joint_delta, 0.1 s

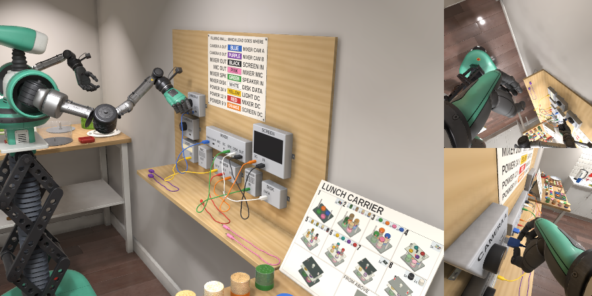R joints 63 33 -36 79 6 -107 105, 627 -373 329, 46 -4 -89, -3 -100 3, 8, tips 16 31 107, 18 62 110, 6 46 62, -10 44 55, -22 42 50. L joints -21 83 44 120 117 -75 134, 406 253 408, 35 -91 -21, -10 -25 96, 20, tips 15 -29 124, 21 -64 125, 4 -65 125, -12 -65 122, -28 -67 109. Torso joints 390. Base. Camera -287 -2119 737, 51 82 -28, 85 -53 1

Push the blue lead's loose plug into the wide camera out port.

R516486496467499502492492t501513493i503485491m500500500r500500499l500500500 L500500500500500500500501t500500500i500500500m500500500r500500500l500500500 B500500500
